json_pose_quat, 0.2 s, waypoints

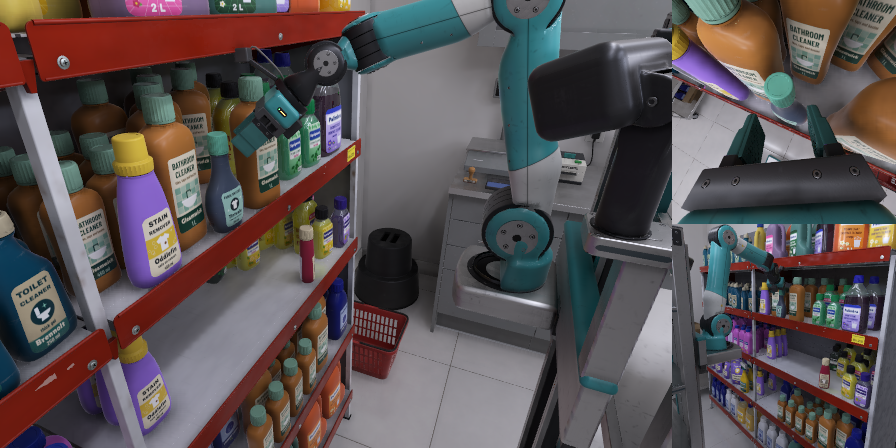R 691 26 520, 65 40 -65, 52 -85 0, 54. Camera 259 630 730, 35 -82 -46, -92 -40 1
{"arm": {"position": [0.691, 0.026, 0.520], "rotation": [0.114, -0.873, -0.246, -0.405], "gripper": 0.054}}

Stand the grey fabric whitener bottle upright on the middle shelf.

{"arm": {"position": [0.726, 0.047, 0.512], "rotation": [0.110, -0.872, -0.252, -0.405], "gripper": 0.051}}
